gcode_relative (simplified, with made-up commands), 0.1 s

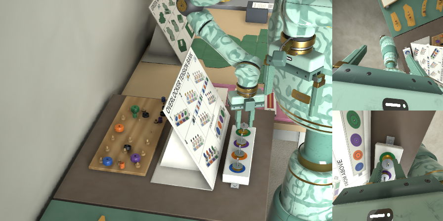R 56 -259 65, 0 0 -100, -86 52 0, 31. L 389 134 467, 0 0 -100, 0 -100 0, 110. Base. Camera 1264 729 1080, -56 -64 -53, -75 66 -1

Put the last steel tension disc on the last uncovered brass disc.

T1 G91 G1 X0.2 Y-0.1 Z-2.2 A0.0 B0.0 C0.0 S22.1
